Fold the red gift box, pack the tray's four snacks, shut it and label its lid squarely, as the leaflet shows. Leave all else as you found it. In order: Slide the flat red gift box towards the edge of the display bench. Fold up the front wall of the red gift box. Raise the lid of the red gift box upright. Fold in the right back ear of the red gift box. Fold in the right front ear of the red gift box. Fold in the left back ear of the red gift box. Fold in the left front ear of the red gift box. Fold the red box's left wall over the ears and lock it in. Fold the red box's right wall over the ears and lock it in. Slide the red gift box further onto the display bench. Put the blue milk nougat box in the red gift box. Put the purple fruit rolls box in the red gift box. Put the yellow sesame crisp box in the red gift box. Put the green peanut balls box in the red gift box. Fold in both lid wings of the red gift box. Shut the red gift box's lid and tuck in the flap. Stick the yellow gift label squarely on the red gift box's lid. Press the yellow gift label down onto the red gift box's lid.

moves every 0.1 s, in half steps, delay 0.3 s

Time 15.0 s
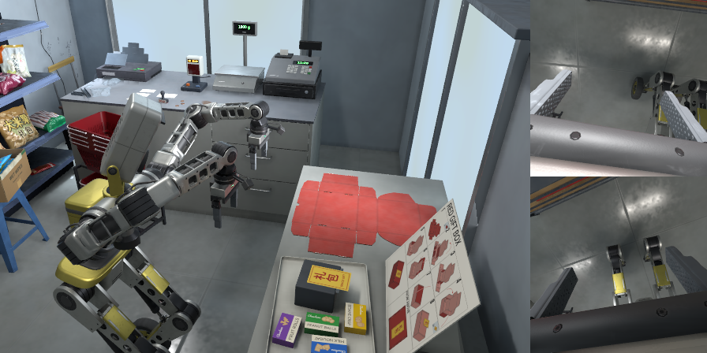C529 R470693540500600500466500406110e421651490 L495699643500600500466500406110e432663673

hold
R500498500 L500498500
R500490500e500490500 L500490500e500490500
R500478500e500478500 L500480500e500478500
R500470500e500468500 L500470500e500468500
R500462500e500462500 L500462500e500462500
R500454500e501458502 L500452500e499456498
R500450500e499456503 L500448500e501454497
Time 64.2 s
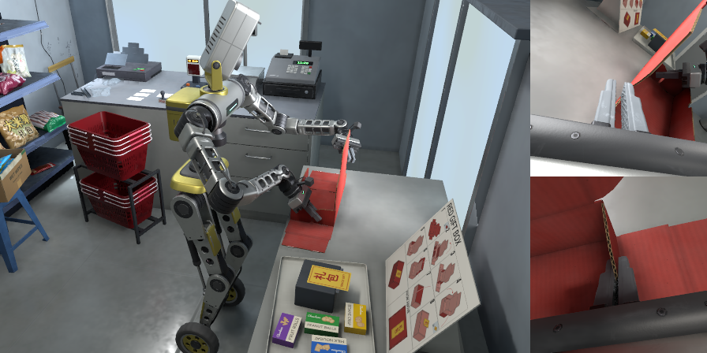C529 R551723580568571480472500404002e471671534 L590703653509527404409464481009e517693730

L506508499507490512500
L502502499502496503500
hold
hold
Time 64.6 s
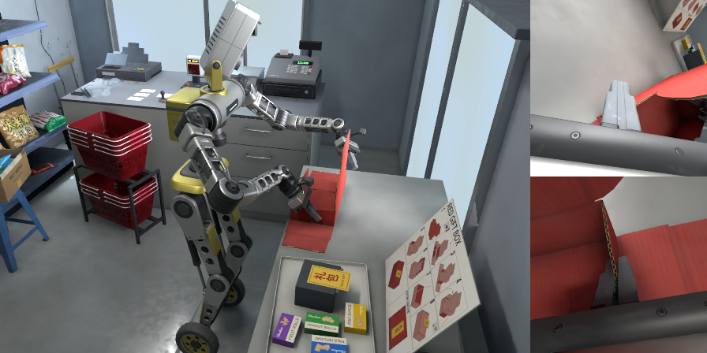C529 R551723580568571480472500404002e471671534 L594710652521548415432445452000e519690732

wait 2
L498500501
L498498501
hold
L500500500
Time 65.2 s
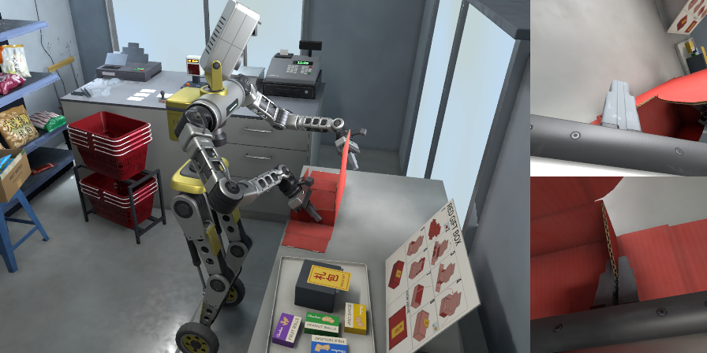C529 R551723580568571480472500404002e471671534 L594710652522549416433445450000e519690733

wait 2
L500510488500502500500
L499522473
L495534459498502501500
L496542452497502502500
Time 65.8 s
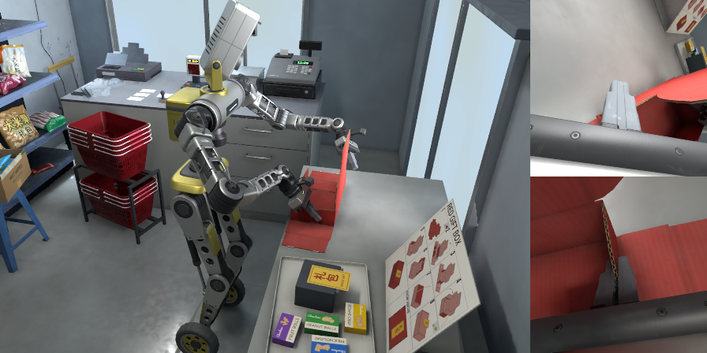C529 R551723580568571480472500404002e471671534 L594710652522549416433445450000e519690733

L485536460498500501500
L472522479504496500500
L454508500512492500500
L437498515518486504500
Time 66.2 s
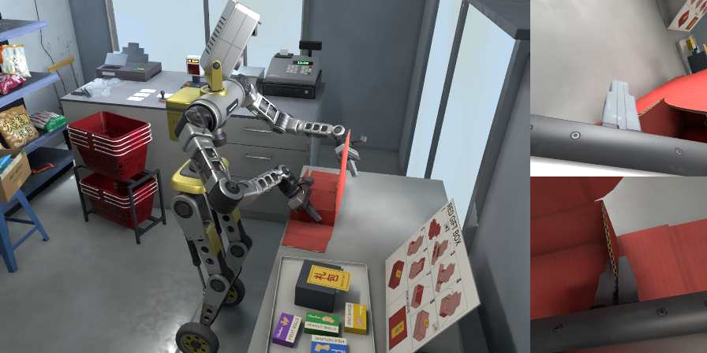C529 R551723580568571480472500404002e471671534 L593717644520548415433444452000e519693727

L432494513528480505500
L438492505536476507500
L449494492542472506500
L460494479548468503500
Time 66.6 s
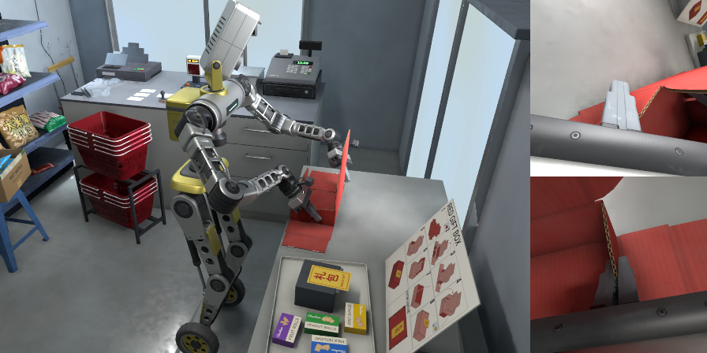C529 R551723580568571480472500404002e471671534 L583719643525555421437447443000e514694733

L464494465549468502500
L466494455547472501500
L485496444538476495500
L509498435531480485500
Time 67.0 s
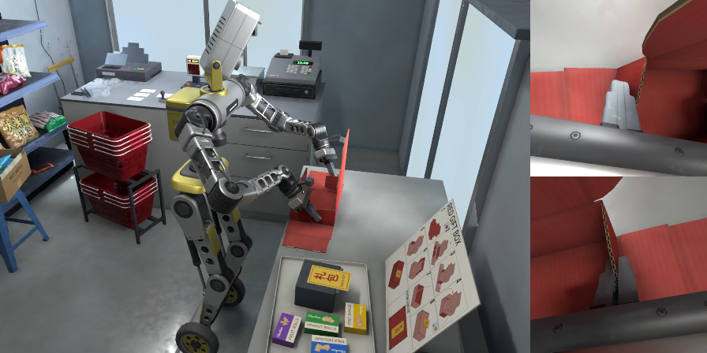C529 R550723580568571481472500404002e471671533 L572718641536577448453467418000e517693731

L520500443520488486500
L523500459507494492500
L516500480
L507500492499502498500
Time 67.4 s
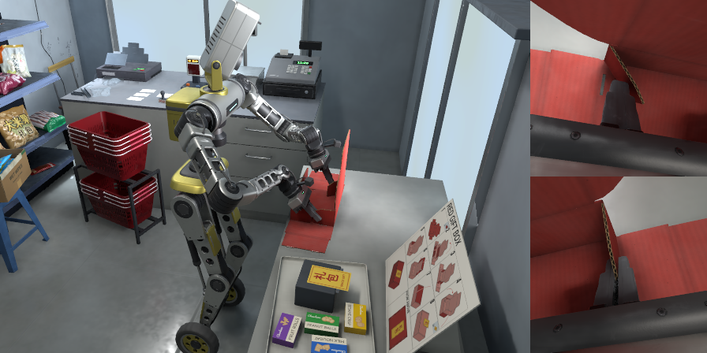C529 R550723580568571480471500404002e471671534 L569717630548586481469496405000e525694707

hold
L501500502500500500500
hold
hold
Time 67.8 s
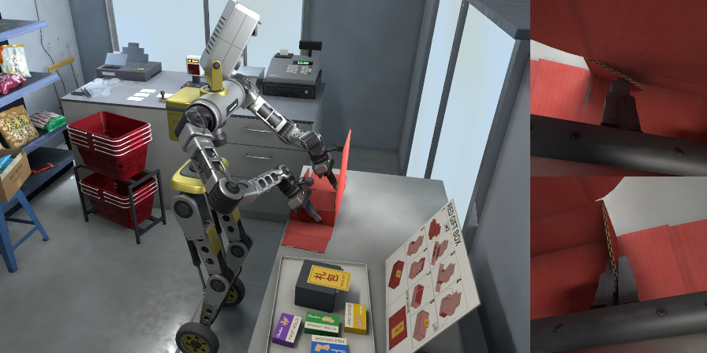C529 R550723580568571479471500404002e471671534 L572717624552584485472500404000e527692700

hold
hold
L493486504501500506500
L484468512504500516500
L471448521508500526500
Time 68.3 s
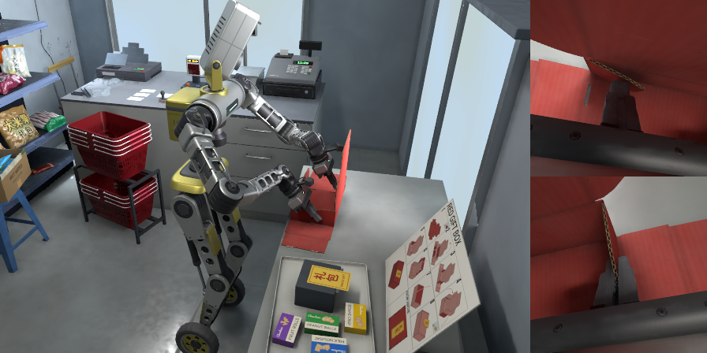C529 R550723580568571479471500404002e471671534 L572717625552584485472500404000e527692700

L456436532510500534500e530464497
L438452549508502535500e532460528
L424478565505502534500e523468561
L416494575503500533500e512474578
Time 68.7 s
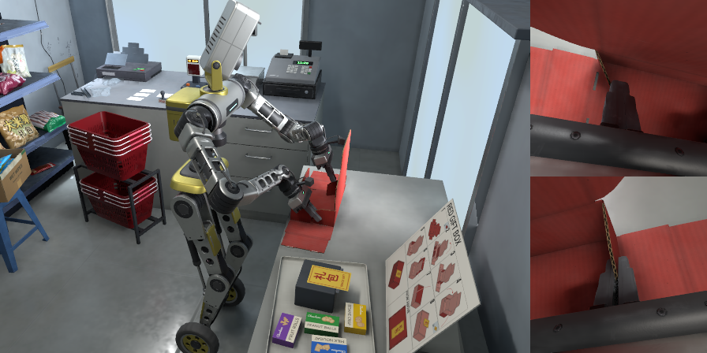C529 R550723580568571479471500404002e471671534 L567709628539591488472499404000e529690698

L414498576502500531500e507470586
L414498576502502531500e502464589
L418502574501502530500e495460590
L439518559496500518500e487462587
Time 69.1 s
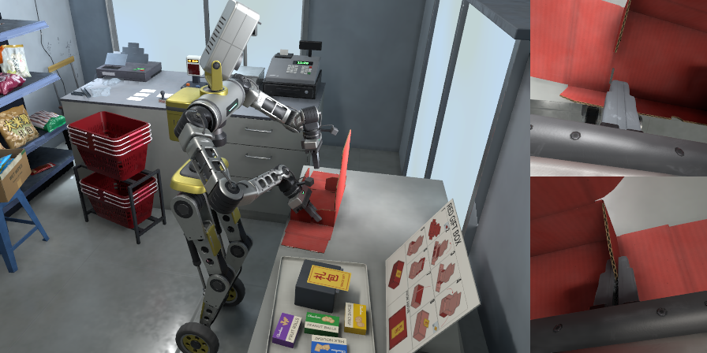C529 R551723580568571480471500404002e471671534 L550703642516598490471495404000e534683709

L466536542491500505500e478470579
L499556523488500491500e468490569
L524566510485502481500
L544552501488502484500
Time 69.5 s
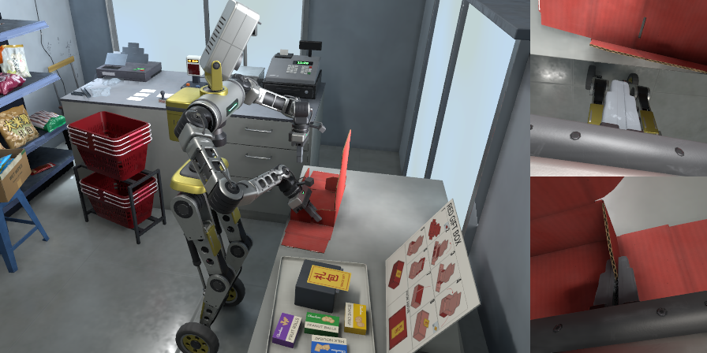C529 R551723580568571480471500404002e471671534 L536706656501599488471489405000e533675729

L557528495495500491500
L563512481501498502500
L559502462505500509500
L546500442508500509500
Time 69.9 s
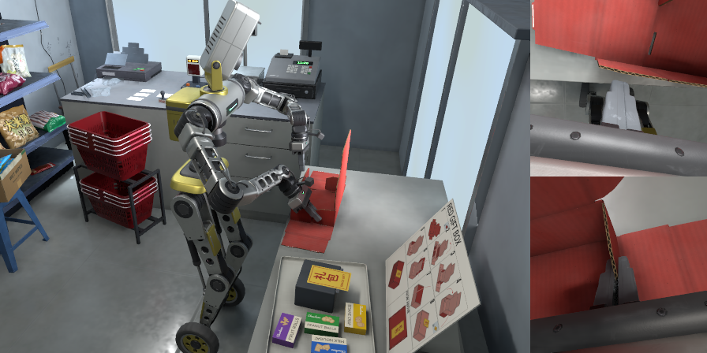C529 R550723580568571480471500404002e471671534 L542717658511597479469484406000e526675740

L530500430509500508500
L512500427512498509500
L493498430515498510500
L466498443517500509500
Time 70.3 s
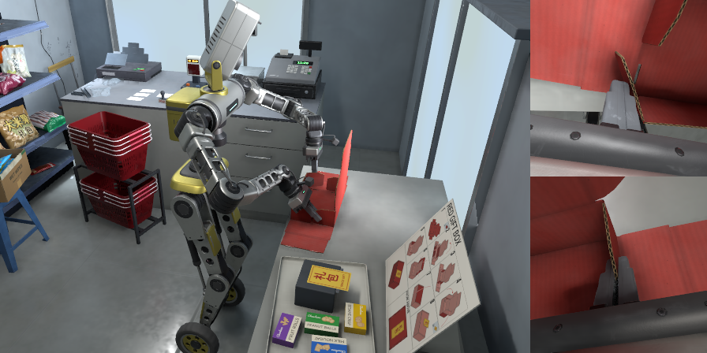C529 R551723580568571479470500405002e472671534 L553718648505599484470486406000e532676729

L447500459518500508500e511496434
L450500476513500507500e510488457
L461500488507500505500e509484479
L479500496504500503500e505490493
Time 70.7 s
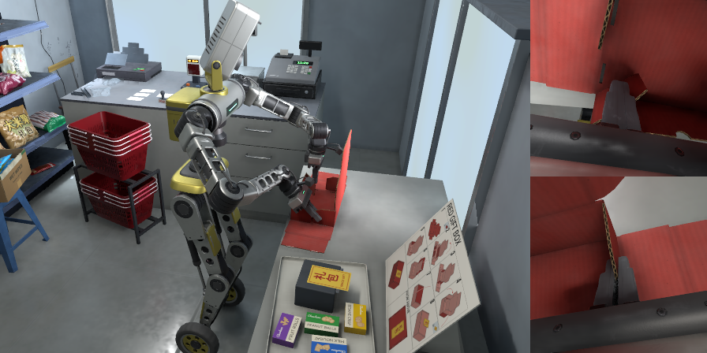C529 R551723580568571479471500404002e472671534 L549718635498600496471495404000e537677709

L493500499
hold
L501498502
L507484501
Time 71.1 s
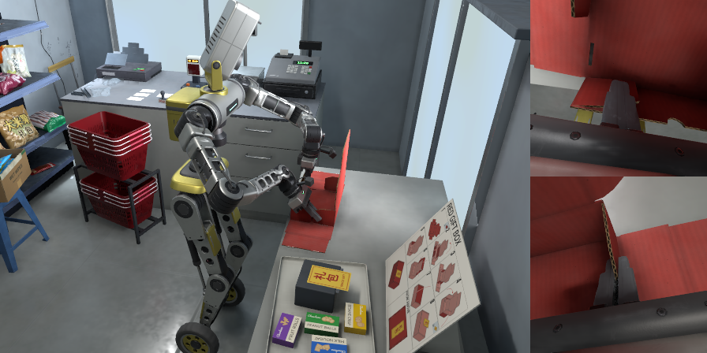C529 R551723580568571480472500404002e471671534 L542718632496600501472500404000e539674703

L517464502e515468498
L529440502e527434503
L540426510e526424510
L546442534499500498500e513450532
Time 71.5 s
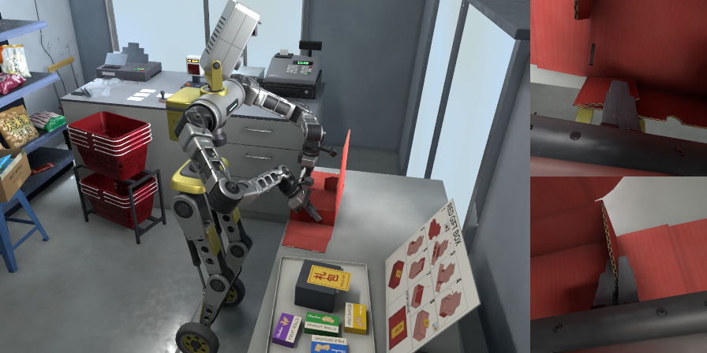C529 R550723580568571480472500404002e471671534 L543715633495600501472500404000e540673703

L548470560498500497500e501476559
L549490583497500495500e491490578
L552496592498500492500e484490589
L552500597497500490500
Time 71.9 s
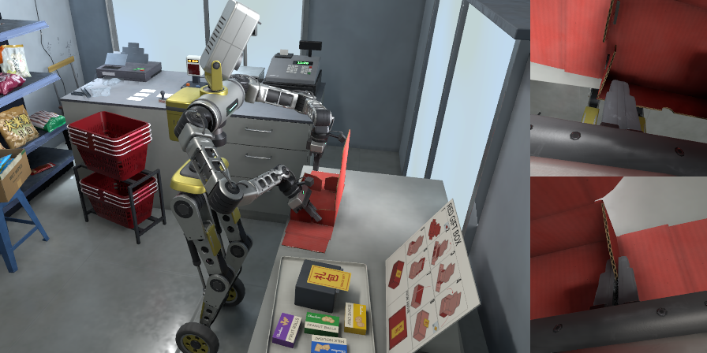C529 R550723580568571480472500404002e471671534 L552703638496600501471500404000e544661706

L552500597495500491500
L549502596496500493500
L547510591498500492500
L538536572499500494500
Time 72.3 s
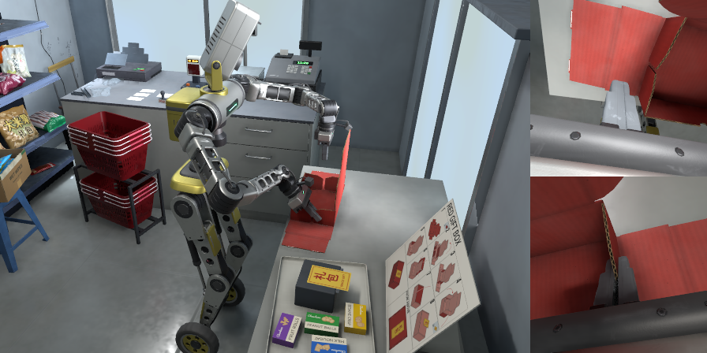C529 R551723580568571480472500404002e471671534 L563702658503600498472499404000e541658725

L527564552
L515582531
L508586518
L503570510499500498500
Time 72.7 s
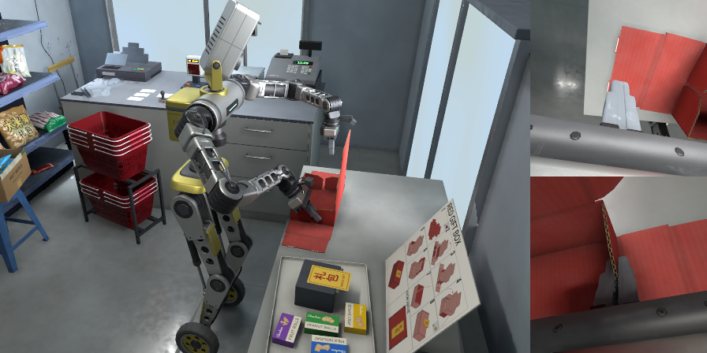C529 R550723580568570480471500404002e471671534 L572707676507600496471498404000e533658740

L501550506
L499526503
hold
hold
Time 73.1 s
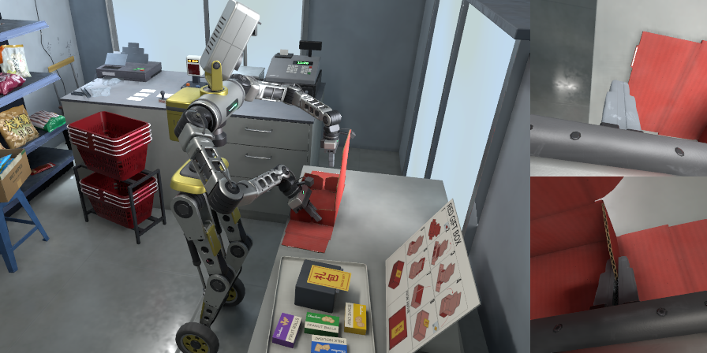C529 R550723580568570480471500404002e471671534 L574723680508600496471498404000e530663742

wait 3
L499510498
L497522495
L497522490
L499514489
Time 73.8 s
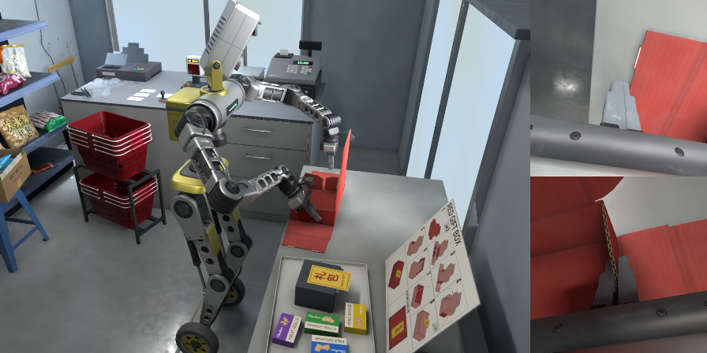C529 R551723580568570480471500404002e471671534 L574725680508600496471498404000e529664742

L496502489
L495492487498500501510
L498478488490502503506
L496464484480504505500
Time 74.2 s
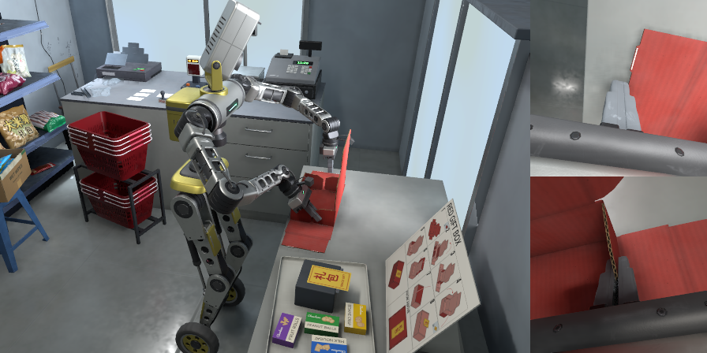C529 R551723580568570480471500404002e471671534 L573729678508600496471498404000e530666741

L494454478468504504500
L493454476457504506506
L491458468448508506500
L488466463446508505500
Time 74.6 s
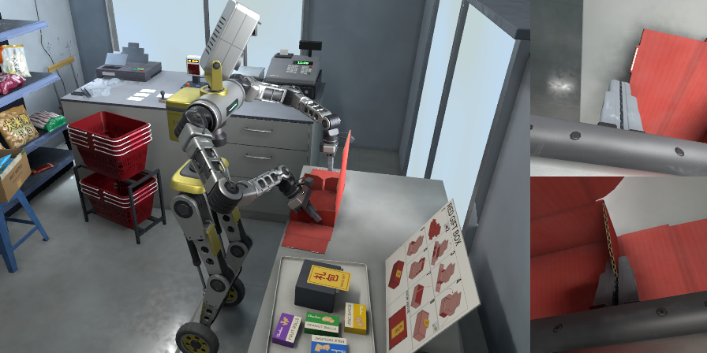C529 R550723579568571480471500404002e471671533 L573725677506599490471492405001e529665743

L487478457446508505500
L486494455449510503500
L487520457463508500500
L488544458480504497505
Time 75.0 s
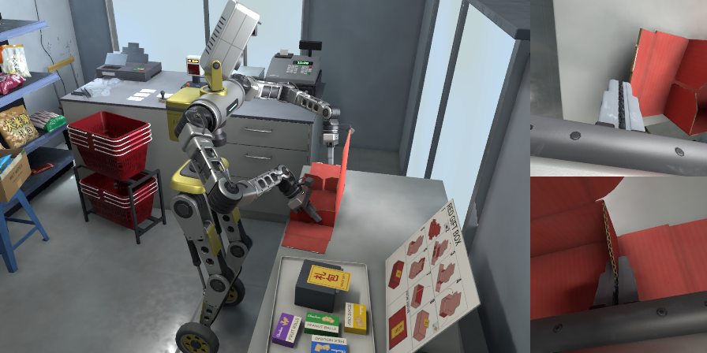C529 R550723579568571480471500404002e471671533 L571716672502590457468460414004e523663750

L492532465491500496500
L492508470494500494521
L493486463494502490500
L494472453493502488529
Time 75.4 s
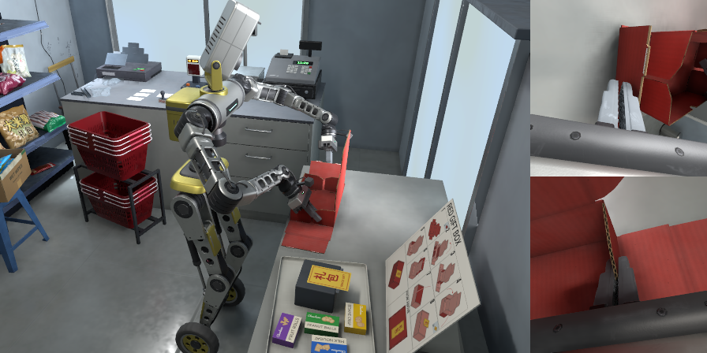C529 R550723579568571480471500404002e471671533 L569719663499575434464438430005e520668751

L494470444493502488500e514498488
L489476440492502491510
L485482442495500491500
L479486446499500494496
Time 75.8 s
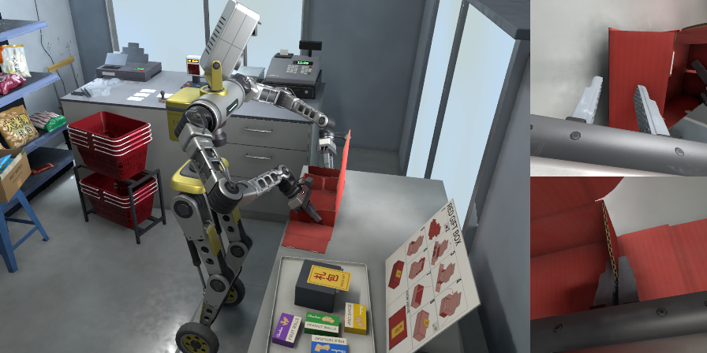C529 R550723580568571480471500404002e471671533 L568717656504572431459438433054e521670749

L472492454505498497500
L469498462512496498490
L475502468519492494500
L485504474527488491492
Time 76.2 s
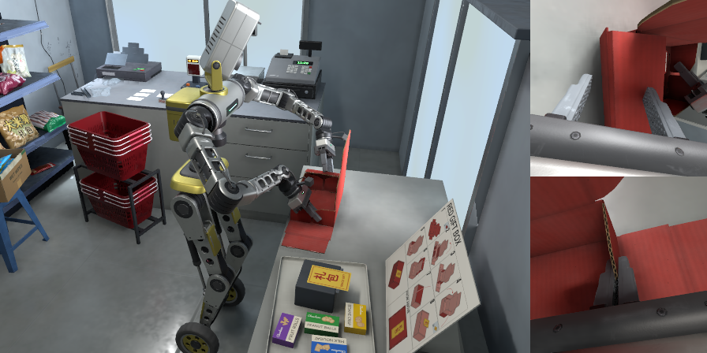C529 R550723580568571480471500404002e471671534 L565712643508569428455439435061e524671745

L495510487534486490500
L503518496538486490497
L506524499538486490500
L509528500537484488497
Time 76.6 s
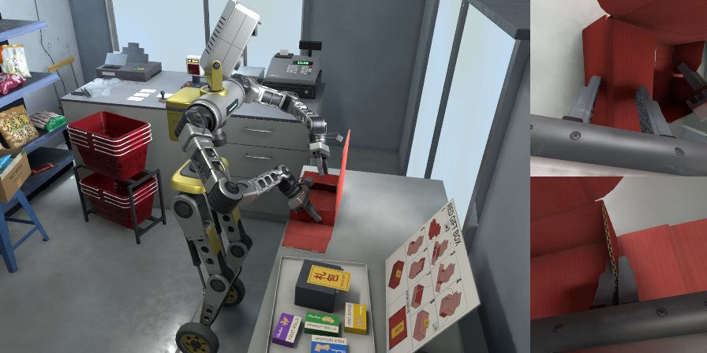C529 R550723580568571480472500404002e471671534 L560712636515578440457450425044e529672738

L508532502537484488500
L508534502538486490500
L509536504538488490500
L509532508536492487500
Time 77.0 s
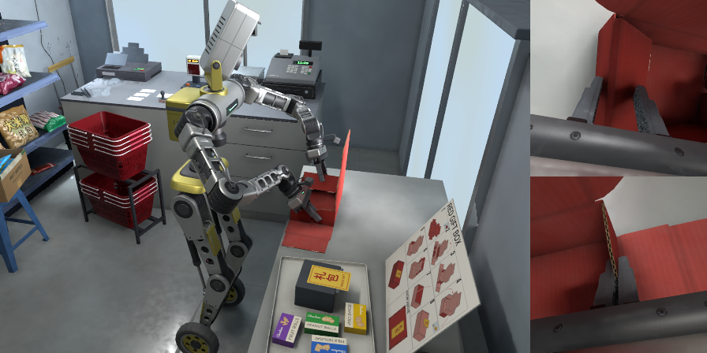C529 R550723580568571480472500404002e471671534 L560715635528589465463477410039e535672726

L509522511527496487500
L508510514516500491487e506492485
L508502514503500494500
L506498515496500493471
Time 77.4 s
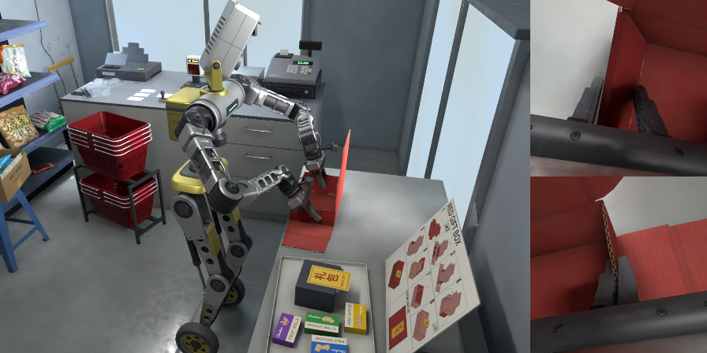C529 R550723580568571480472500404002e471671534 L562722636539592494471506404039e539674712

L502498508491502496500
L502500503489500497500
L502500503494500497500
L502500503
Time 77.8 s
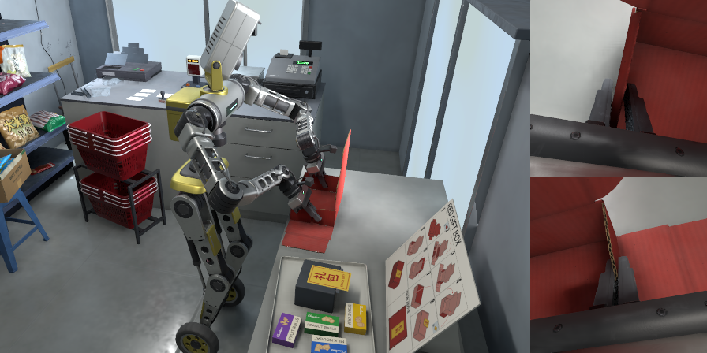C529 R551723580568571480472500404002e471671534 L563722639544590498472512405014e539672712

hold
hold
L501510502500498496500
L501520502498498492500
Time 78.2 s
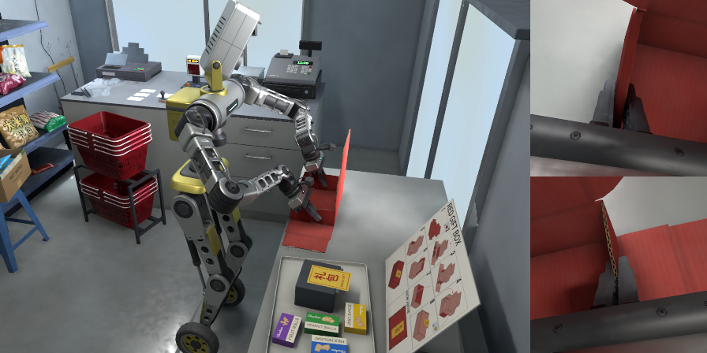C529 R551723580568571480472500404002e471671534 L563722639545589492471506405011e538673716

L499526503499500494500
L499530503501500497500
L500530504502500499500
L500532504
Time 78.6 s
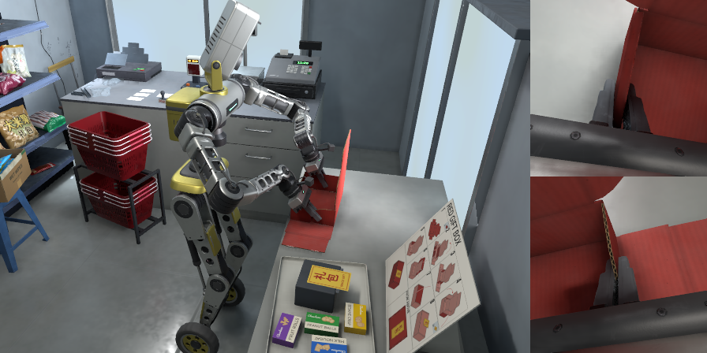C529 R551723580568571480472500404002e472671534 L564723639548587490472505404011e537674717

L498534505
L498536505
hold
L500532504
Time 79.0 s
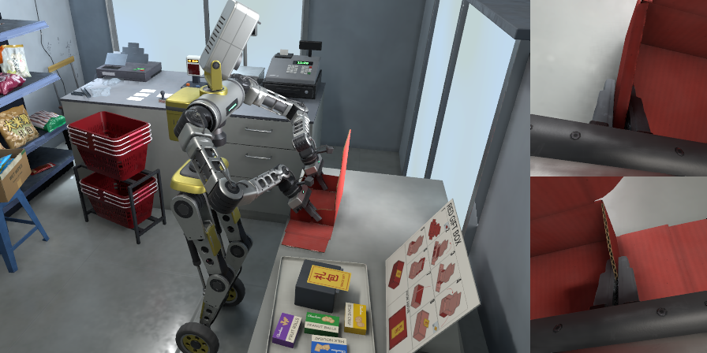C529 R550723580568571480472500404002e472671534 L564726639549586489472504404011e536675717

L500526504
L502518503
L502512503
L501506502
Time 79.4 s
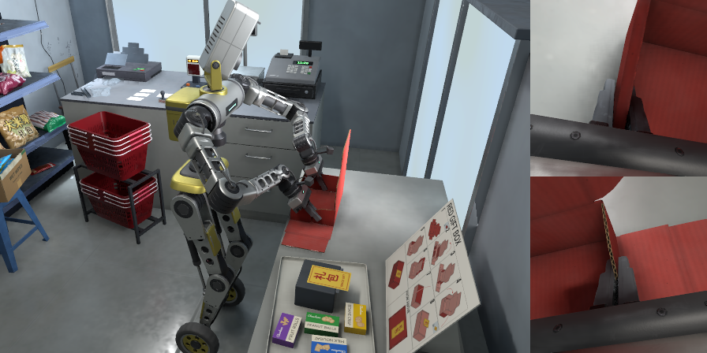C529 R550723580568571480472500404002e472671534 L563726639548587490472504404011e536676717

L501504502
hold
hold
L502502503
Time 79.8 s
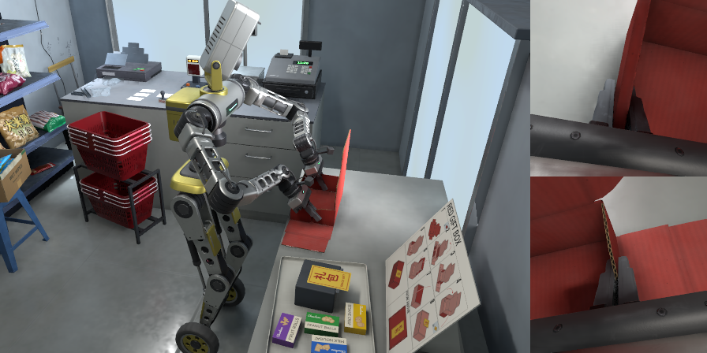C529 R550723580568571480472500404002e471671534 L563726639547588490472504404012e536676717

L502500503503500494500
L503498505506500494500
L502496503506500494500
L504496503
hold
L503504501500500496500
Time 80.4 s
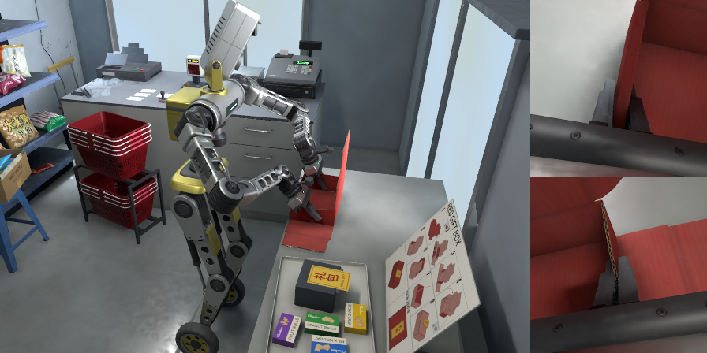C529 R550723580568571480472500404002e471671534 L563726640548587491471506404012e537675717

L503508501496500497500
L503514501
L501518502
L501528502e499504498
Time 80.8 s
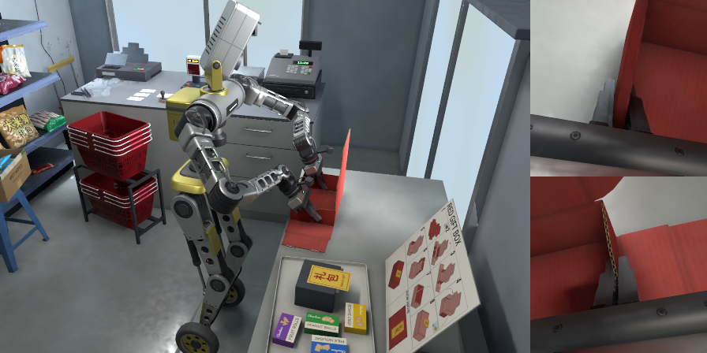C529 R550723580568570480472501404002e471671534 L563725640548587491471506404012e537675717

L500534504
L500538504
L500540504
hold
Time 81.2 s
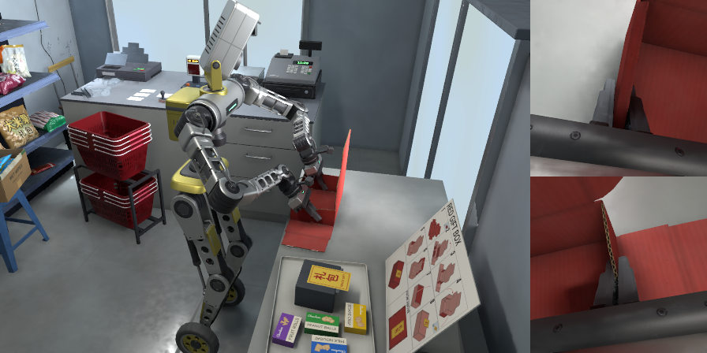C529 R550723580568571480472500404002e472671534 L563726639549587489471504404011e536675717

hold
L502530503
L502520503
L501512502
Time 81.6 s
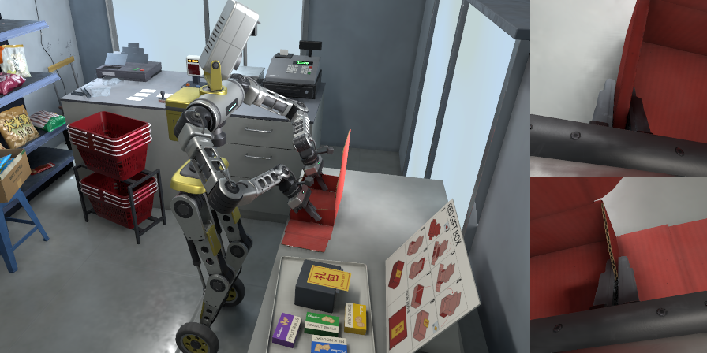C529 R550723580568571480472500404002e472671534 L563726639548587489471504404011e537675717

L503504501
L503502501
hold
hold
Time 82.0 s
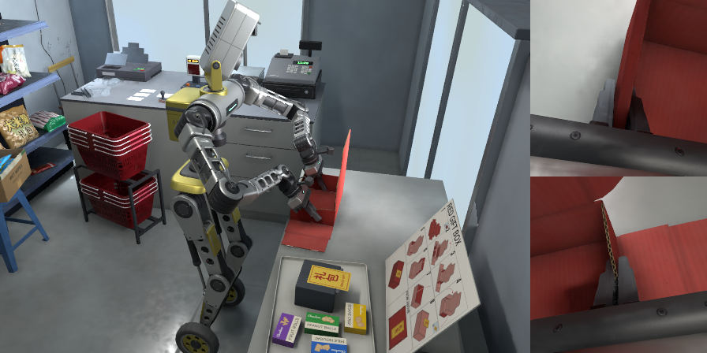C529 R550723580568571480472500404002e472671534 L563727639547588490471504404011e537675717

hold
L502502503503500494500
L503500505508500493500
L503498505512500493500
L506496506512498493500
